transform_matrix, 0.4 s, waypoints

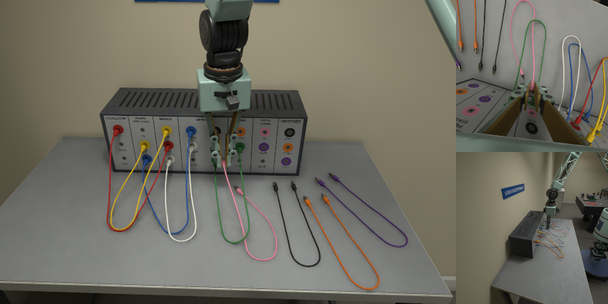R 729 288 116, 4 1 -100, -18 98 0, 12. Base. Camera -8 254 619, 84 2 -55, 3 -100 0
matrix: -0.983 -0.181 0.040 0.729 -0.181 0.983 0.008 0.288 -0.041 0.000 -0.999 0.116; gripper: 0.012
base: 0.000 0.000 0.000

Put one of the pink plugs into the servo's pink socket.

matrix: -0.999 -0.001 0.049 0.763 -0.001 1.000 -0.002 0.311 -0.049 -0.002 -0.999 0.124; gripper: 0.000
